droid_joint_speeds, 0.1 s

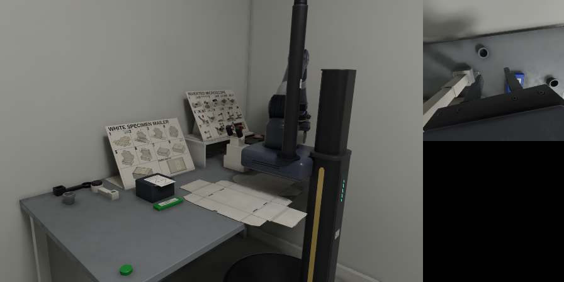R joints 73 58 76 -2 40 9, 215 -520 872, 1 -12 -99, -99 -16 1, 49. Torso joints 571. Base. Camera -572 1160 1265, 65 -72 -22, -74 -67 2

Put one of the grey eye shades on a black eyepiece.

[-0.04, 0.41, -0.46, 0.00, 0.04, 0.48, 0.56, 0.001, 0.000, 0.000, 0.00]
